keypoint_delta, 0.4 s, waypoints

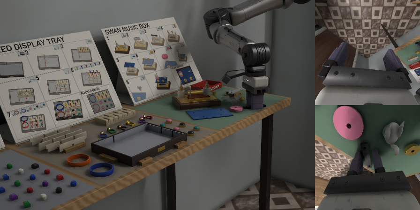R 318 466 1510, 0 100 -1, -23 1 97, 28. L 698 247 1419, 0 100 0, -99 0 14, 94. Base. Camera 479, -1 29 96, 100 3 0

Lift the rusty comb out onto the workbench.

R486423502519500466479499538
